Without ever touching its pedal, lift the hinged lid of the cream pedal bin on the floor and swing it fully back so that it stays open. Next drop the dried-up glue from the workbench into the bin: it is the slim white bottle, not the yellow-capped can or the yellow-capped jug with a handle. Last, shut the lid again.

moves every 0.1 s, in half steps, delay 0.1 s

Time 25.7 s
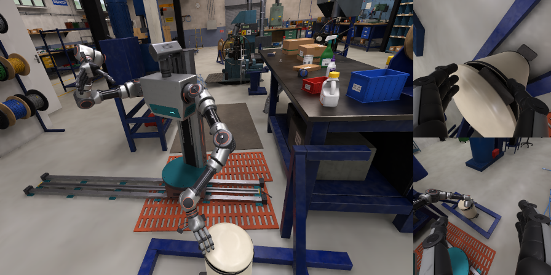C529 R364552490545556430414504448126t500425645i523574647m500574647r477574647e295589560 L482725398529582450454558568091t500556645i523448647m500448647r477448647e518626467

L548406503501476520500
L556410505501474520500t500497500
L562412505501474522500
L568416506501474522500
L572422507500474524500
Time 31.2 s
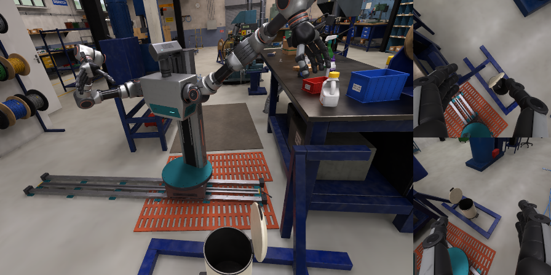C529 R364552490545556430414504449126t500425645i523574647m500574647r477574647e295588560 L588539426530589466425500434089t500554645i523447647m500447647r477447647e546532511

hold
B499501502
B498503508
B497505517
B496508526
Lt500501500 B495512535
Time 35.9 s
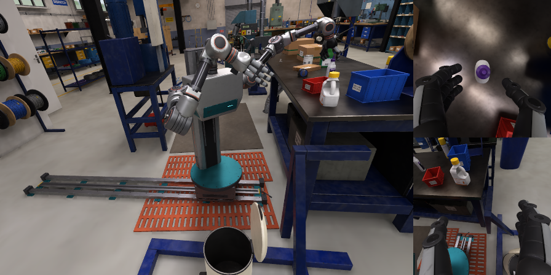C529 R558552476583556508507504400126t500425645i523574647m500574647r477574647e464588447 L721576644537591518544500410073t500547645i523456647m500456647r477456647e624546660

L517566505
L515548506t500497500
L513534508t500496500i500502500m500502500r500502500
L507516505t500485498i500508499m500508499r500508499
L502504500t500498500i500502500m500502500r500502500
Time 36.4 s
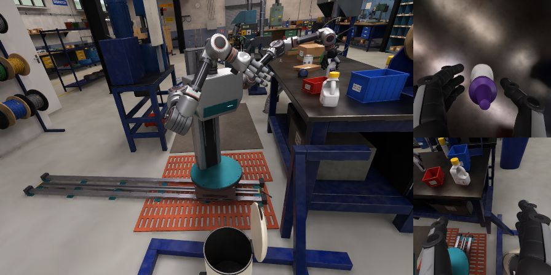C529 R558552476583556508507504400126t500425645i523574647m500574647r477574647e464588447 L724588645537591519546500411064t500541645i523460647m500460647r477460647e626551662

Lt500501500i500499500m500499500r500499500
hold
hold
Lt500497500i500503500m500503500r500503500
Lt500490500i500509500m500509500r500509500
Lt500488500i500512500m500512500r500512500
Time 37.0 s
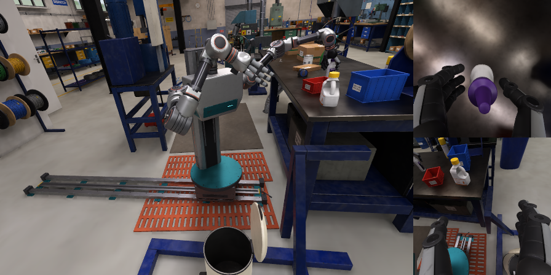C529 R558552476583556508507504400126t500425645i523574647m500574647r477574647e464588447 L724588645537591519545500411062t500541645i523461647m500461647r477461647e626551662

Lt500488500i500512500m500512500r500512500
Lt500488500i500512500m500512500r500512500
Lt500488500i500512500m500512500r500512500
Lt500494498i500502499m500503499r500502499
Lt500483493i500505497m500508496r500506497
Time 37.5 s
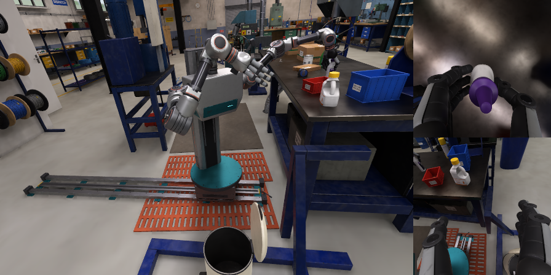C529 R558552476583556508507504400126t500425645i523574647m500574647r477574647e464588447 L724588645537591519545500411037t500528646i523475647m500473647r477475647e626551662

Lt500471487i500510495m500514494r500511495
Lt500471486i500513495m500517494r500514495
L498496500t500470487i500516496m500520495r500517495
L496478499t500471487
L494454497
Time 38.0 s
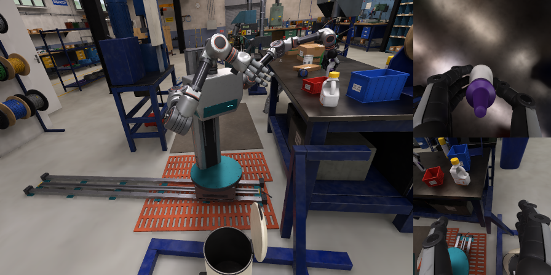C529 R558552476583556508507504400126t500425645i523574647m500574647r477574647e464588447 L724588645537591519545500411035t500525644i523475646m500472646r477475646e626550661

L490432497i500516495m500521494
L487414494
L481406491500502500500
L477406490500504500500
L474408488500508498500
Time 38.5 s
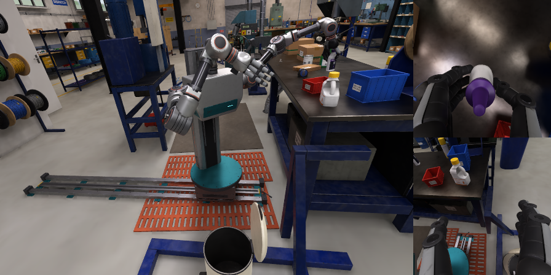C529 R558552476583556508507504400126t500425645i523574647m500574647r477574647e464588447 L721566643537591518544500410035t500525644i523476646m500473647r477475646e624540655

L470408487501512496500
L466410485501516496500
L462414484501518496500
L460420484503518494500
L462426484501518496500
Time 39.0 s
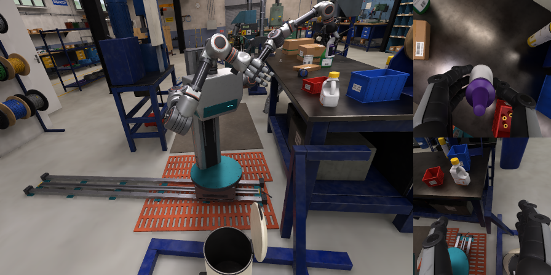C529 R558552476583556508507504400126t500425645i523574647m500574647r477574647e464588447 L712542639542590514531500405035t500525644i523476646m500473647r477475646e617530652

L470440487501514496500
L477456490500510498500
L489474494500506500500
hold
hold
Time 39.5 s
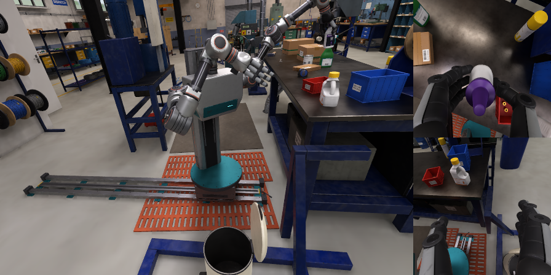C529 R558552476583556508507504400126t500425645i523574647m500574647r477574647e464588447 L705529636546588510522500402035t500525644i523476646m500473647r477475646e614526650

hold
hold
B500499496
B499499490
B498499483
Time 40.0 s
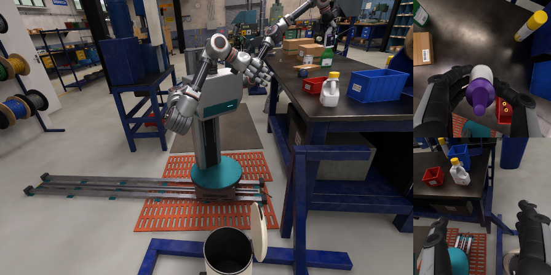C529 R557552476583556507506504400126t500425645i523574647m500574647r477574647e462588448 L706530635546589509521500402035t500525644i523476646m500473647r477475646e615526649

L498498502 B499497476
B498496469
B496496462
B497495456
B497493450
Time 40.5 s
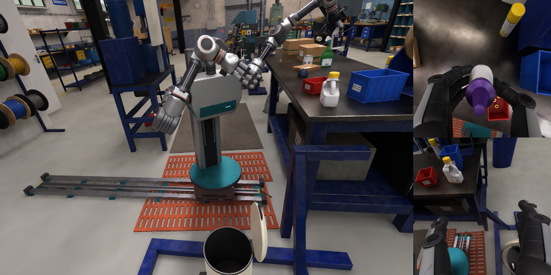C529 R541552470583556497494504400126t500425645i523574647m500574647r477574647e441588454 L708530611546589504509500400035t500525644i523476646m500473647r477475646e619526633

Lt500472488 B496493445
B495492440
B496491435
B496489431
L496498497500502498500 B496488427
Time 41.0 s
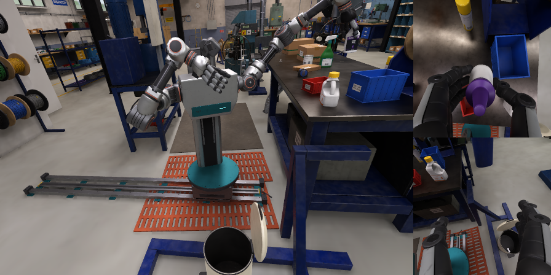C529 R508552463580556478471504404126t500425645i523574647m500574647r477574647e405588471 L702530562546589493486500401035t500525644i523476646m500473647r477475646e621526603

B497488424
L498496502 B497487422
B498486421
B499486419
B500486418
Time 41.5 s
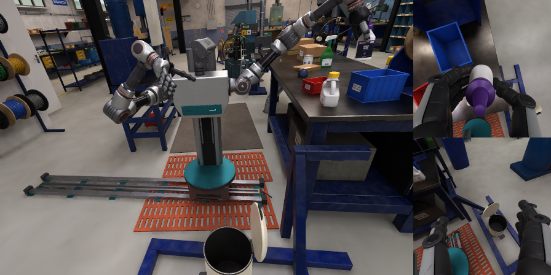C529 R462552464570556455444504417126t500425645i523574647m500574647r477574647e366588503 L677530500542588480457500410035t500525644i523476646m500473647r477475646e611526564

B501486419
B501486420
B502486421
B504487422
B504488425
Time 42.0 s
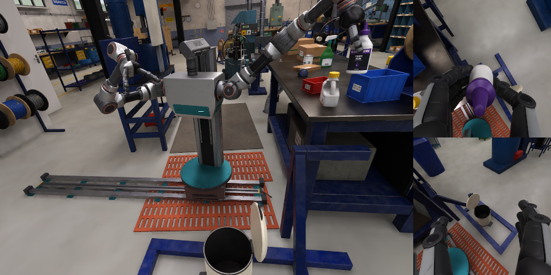C529 R416552478553556436421504438126t500425645i523574647m500574647r477574647e337588543 L632530446534588467431500428035t500525644i523476646m500473647r477475646e589526526

B503489428
B504490432
B505491437
B505492441
B505493446
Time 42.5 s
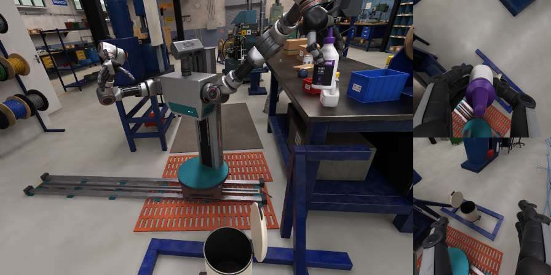C529 R382552498534556424408504461126t500425645i523574647m500574647r477574647e324588581 L582530410524588460414500448035t500525644i523476646m500473647r477475646e563526499

B504494452
B503495458
B503497464
B503498471
B502498478
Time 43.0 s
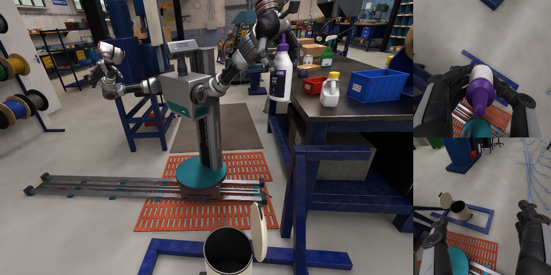C529 R364552514521556420403504478126t500425645i523574647m500574647r477574647e321588603 L546530394517588456407500464035t500525644i523476646m500473647r477475646e544526486

B501498484
B501499491
hold
hold
hold
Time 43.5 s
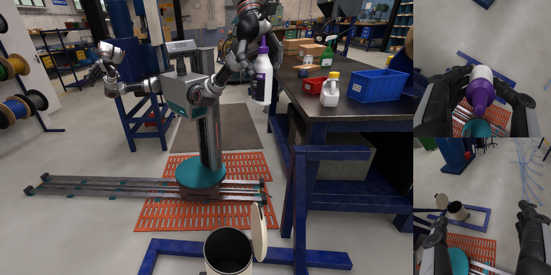C529 R360552519517556419402504482126t500425645i523574647m500574647r477574647e321588608 L537530391515588455405500468035t500525644i523476646m500473647r477475646e540526483

hold
hold
hold
Lt500473489m500522493
hold
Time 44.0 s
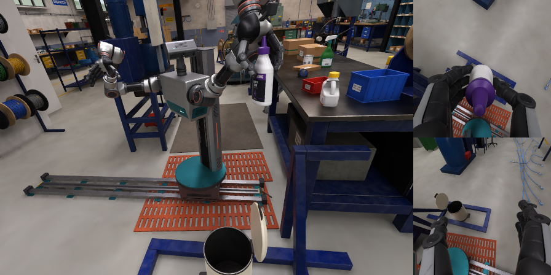C529 R360552518517556419402504481126t500425645i523574647m500574647r477574647e321588608 L537530391515588455405500468035t500525644i523476646m500473647r477475646e541526483

hold
L493520503500502500500
L485548506500504500500
L479572507502506500500
L474586508502506500500
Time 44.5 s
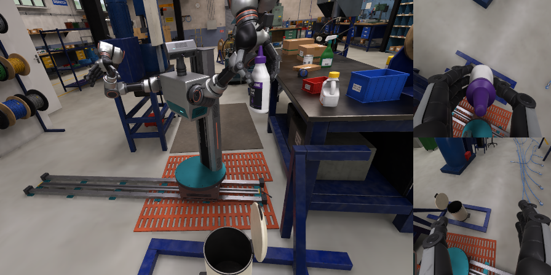C529 R361552518517556419402504481126t500425645i523574647m500574647r477574647e321588608 L535537391514588455405500469035t500525644i523476646m500473647r477475646e545529485

L470594510502506500500
L470596512504508503500
L470596512504508503500
L470596510502508500500
L470598510502508500500
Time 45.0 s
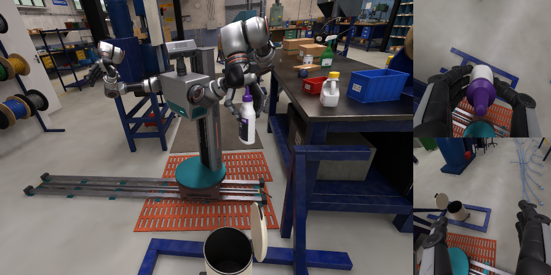C529 R361552518517556419402504481126t500425645i523574647m500574647r477574647e321588608 L526567394511589456403500477035t500525644i523476646m500473647r477475646e559544487

L470596510504508501500
L470596510504508503500
L472596510504506501500
L470596512504506501500
L470596512502508500500
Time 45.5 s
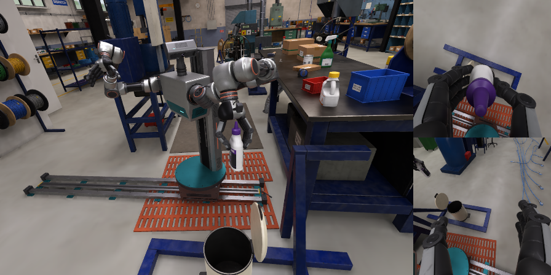C529 R361552518517556419402504481126t500425645i523574647m500574647r477574647e321588608 L518596396508590457401501483035t500525644i523476646m500473647r477475646e564553486

L470596510502508502500
L472596510502508500500
L470596510502508500500
L470596510502506500500e499526480
L472598510502506500500e496528475
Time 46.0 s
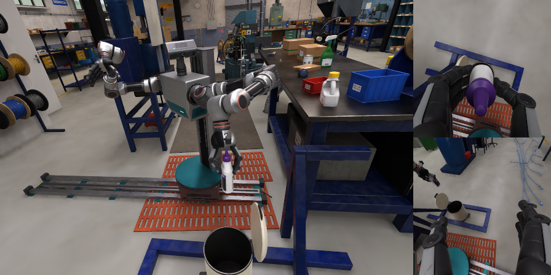C529 R360552518517556419402504481126t500425645i523574647m500574647r477574647e321588608 L509623399505591458400500490035t500525644i523476646m500473647r477475646e565560482

L474598510502508500500
L478598511502506500500
L480598509502506500500
L485598508502506500500
L489600506502504502500
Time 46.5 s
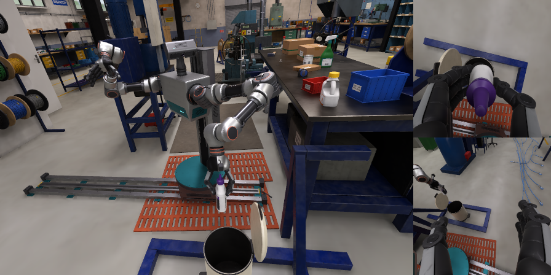C529 R360552519517556419402504481126t500425645i523574647m500574647r477574647e321588608 L504649401502591459400500496035t500525644i523476646m500473647r477475646e562565476

L493600507
L495600505500504500500e479538464
L497600504e481542467
L501602504500502500500
L508600503
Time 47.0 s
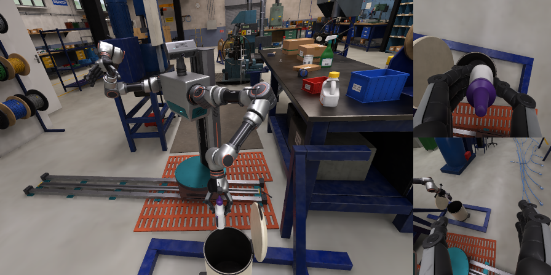C529 R361552518517556419402504481126t500425645i523574647m500574647r477574647e321588608 L502681402500592460400500499035t500525644i523476646m500473647r477475646e555577464

L510600503
L512600502
L512600500
L514600502
L516600502
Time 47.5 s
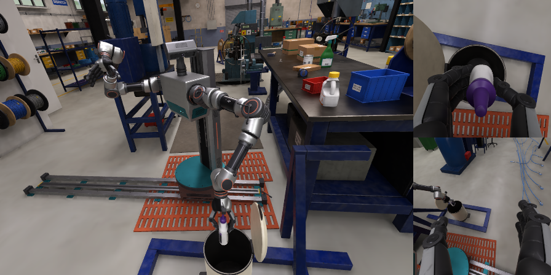C529 R361552518517556419402504481126t500425645i523574647m500574647r477574647e321588608 L505708402500592460400499499035t500525644i523476646m500473647r477475646e548587456

L514596500
L514592500
L512580500
L510566500
L508548501500500498500
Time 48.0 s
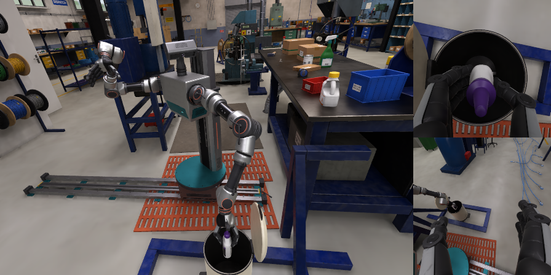C529 R361552518517556419402504481126t500425645i523574647m500574647r477574647e321588608 L509735403500592460400499499035t500525644i523476646m500473647r477475646e536607450

L506532501
L504516501
hold
hold
hold
hold
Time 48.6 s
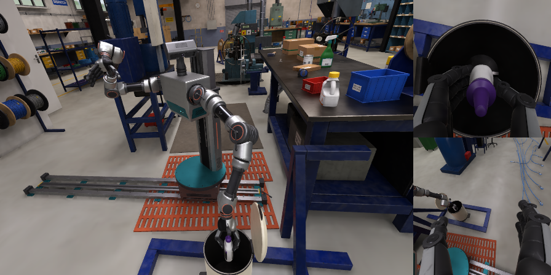C529 R361552518517556419402504481126t500425645i523574647m500574647r477574647e321588608 L509740403500592460400500499035t500525644i523476646m500473647r477475646e534610449

L500498498t500479493i500512497m500517495r500513497
Lt500493498i500504499m500506499r500504499
Lt500501500i500499500m500499500r500499500
L500496502t500501500
Lt500501500i500498500m500498500r500498500
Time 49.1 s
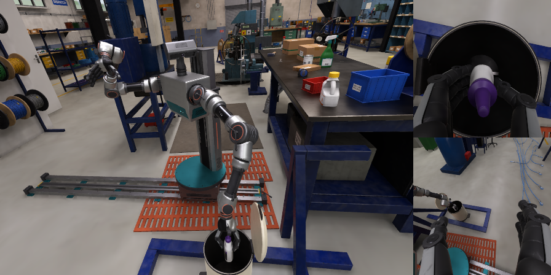C529 R361552518517556419402504481126t500425645i523574647m500574647r477574647e321588608 L509740403500592460400500499039t500528645i523475646m500472647r477474646e534610449

L500492500t500501500i500497500m500498500r500498500
L496474499t500505500i500493500m500494500r500494500
L492452499t500511500i500488500m500489500r500489500
L488428500t500517500i500484500m500485500r500484500
L486408500t500520500i500481500m500482500r500481500
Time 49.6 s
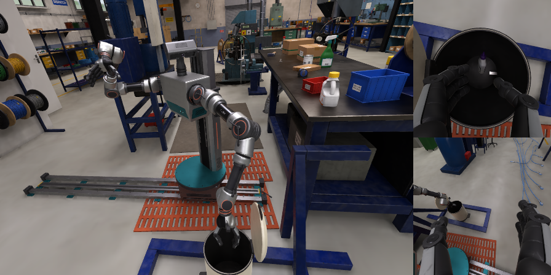C529 R361552518517556419402504481126t500425645i523574647m500574647r477574647e321588608 L508729402501592460400500499056t500536645i523464646m500462647r477464647e539602450

L486400500t500516500m500488500
L490398500
L496398499
L506398499e543440537
L520398499e546440545
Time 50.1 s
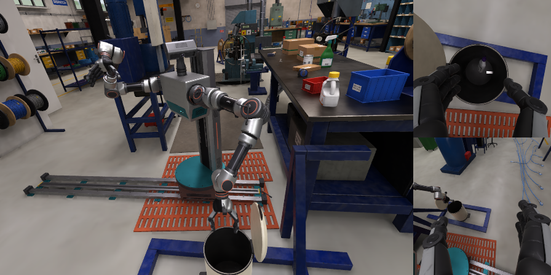C529 R360552518517556419402504481126t500425645i523574647m500574647r477574647e321588608 L506700402501592460400501499083t500551645i523450646m500451647r477450646e550584458

L532402501500500502500
L544408501
L553412500
L559416501
L565418500e533448564
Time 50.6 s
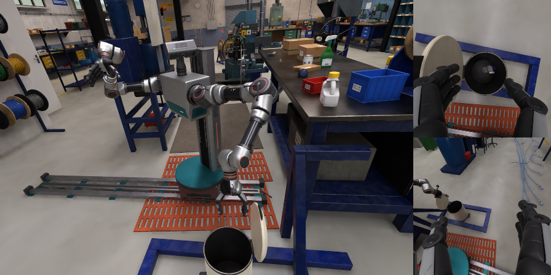C529 R360552519517556419402504481126t500425645i523574647m500574647r477574647e321589608 L519674403500591460400500499083t500551645i523450646m500451647r477450646e560566473

L571424501e532458566
L575436501e530468565
L577460502498500500500
L577484502
L561500499
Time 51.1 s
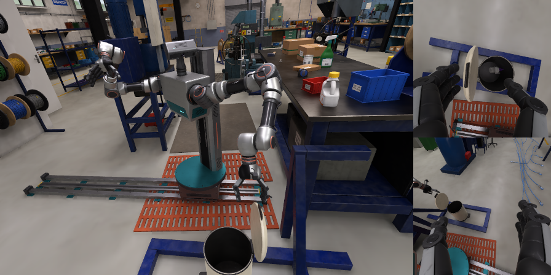C529 R360552519517556419402504481126t500425645i523574647m500574647r477574647e321589608 L537660403500591459400500499083t500551645i523450646m500451647r477450646e567559486

L542508500
L522506501
hold
hold
hold
L502526498
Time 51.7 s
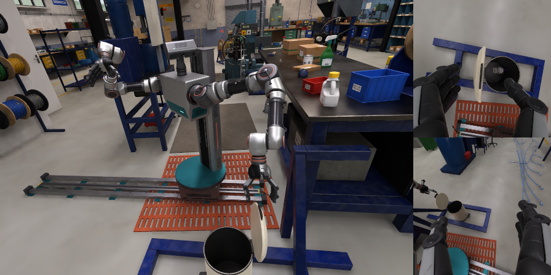C529 R360552519517556419402504481126t500425645i523574647m500574647r477574647e321588608 L545661403500591459400500499083t500551645i523450646m500451647r477450646e570561491

L506554499
L506576499
L498584500501504496500
L459562502500512488500e472516445
L419532500501520482500e463506440
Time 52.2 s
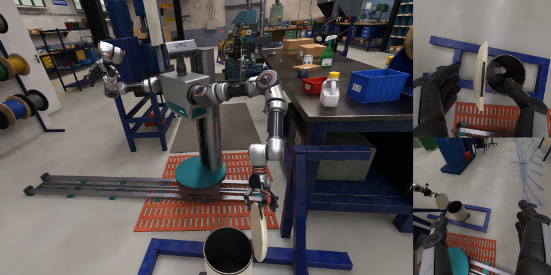C529 R361552519517556419402504481126t500425645i523574647m500574647r477574647e321588608 L546677403500591459400501501083t500551645i523450646m500451647r477450646e568567483

L403522499501524478500e463516440
L401524497500526476500e464532442
L404532493500526476500e466548444
L406542494500524476500
L408550492500524476500r500502500
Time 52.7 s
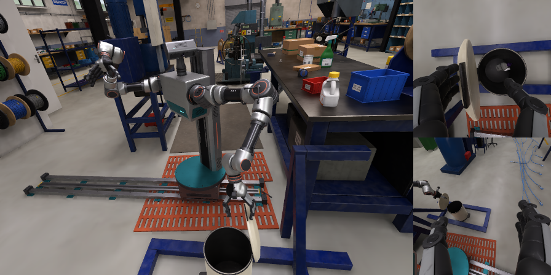C529 R361552519517556419402504481126t500425645i523574647m500574647r477574647e321588608 L521685403510590458405521523084t500551645i523450646m500450647r477449646e558574468

L414556493500526476500
L420562494500526476500r500501500
L426568495500524476500
L432576494500524476500
L438580493499526478500
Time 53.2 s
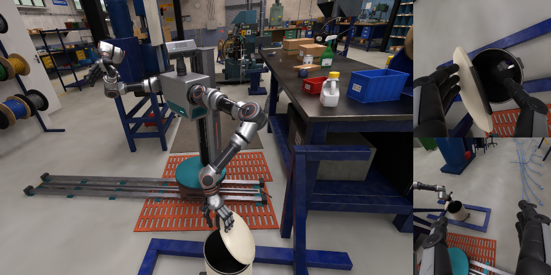C529 R361552519517556419402504482126t500425645i523574647m500574647r477574647e321588608 L497704400521586454422543546084t500551645i523450646m500450647r477450646e538598450

L444584495499526478500
L450586496499524478500
L458584496499522480500
L468576497501518482500
L476566498500516486500
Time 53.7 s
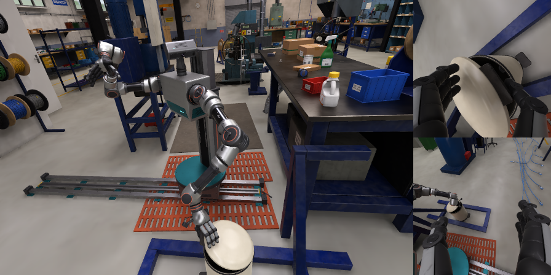C529 R360552518517556419402504482126t500425645i523574647m500574647r477574647e321588608 L483727399527581449445557561084t500552645i523450646m500450647r477450646e519619445

L484556498500514490500
L490544498499510492500
L492532499499508494500e470520499
L496516499e484510500
Le496502499
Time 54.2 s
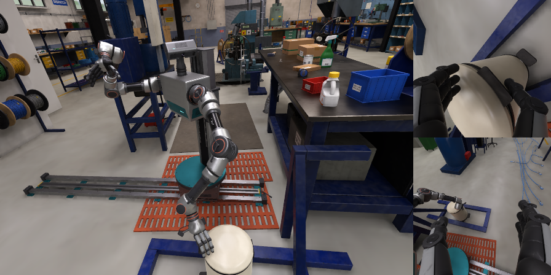C529 R360552518517556419402504482126t500425645i523574647m500574647r477574647e321588608 L479740398529579445457561566084t500552645i523450646m500450647r477450646e510627446

hold
hold
L489498521
L473492542
L465470553502498500500
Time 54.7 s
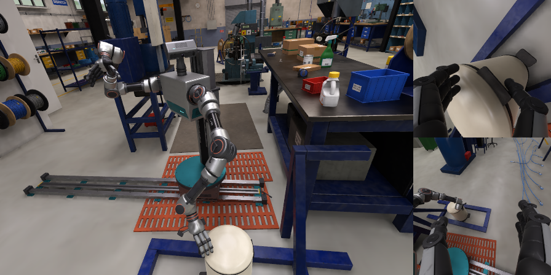C529 R361552518517556419402504481126t500425645i523574647m500574647r477574647e321588608 L477739402528579445457561566085t500552645i523450646m500450647r477450646e510627445

L465446553502496500500
L471428546500494502500
L474416538499494504500
L476412535501494504500
L477414533501494504500
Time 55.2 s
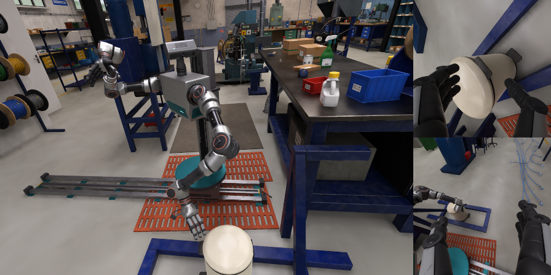C529 R361552519517556419402504481126t500425645i523574647m500574647r477574647e321588608 L469721415528580447453560565084t500552645i523450646m500450647r477450646e515618444

L481424531501494504500
L484436526499494504500
L487450520500496502500
L490464513
L495482507500498500500
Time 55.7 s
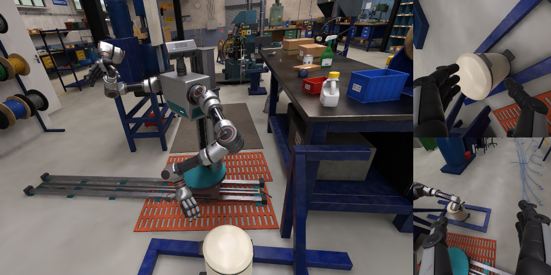C529 R361552519517556419402504481126t500425645i523574647m500574647r477574647e321588608 L464703422527581448448558563084t500552645i523450646m500450647r477450646e519612443

hold
hold
hold
hold
hold
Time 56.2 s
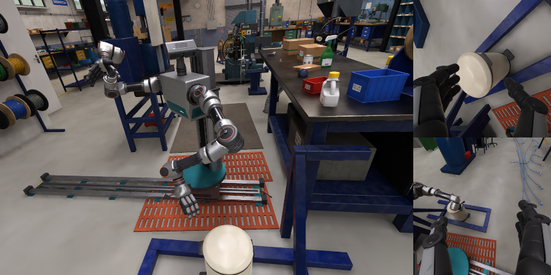C529 R361552519517556419402504481126t500425645i523574647m500574647r477574647e321588608 L464702422528581448447558562084t500552645i523450646m500450647r477450646e519612443

hold
hold
hold
hold
hold
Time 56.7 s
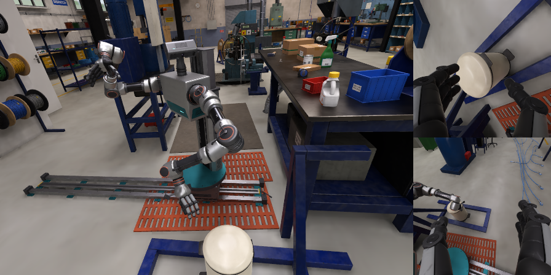C529 R361552519517556419402504481126t500425645i523574647m500574647r477574647e321588608 L464702422528581448447558562084t500552645i523450646m500450647r477450646e519612443

done
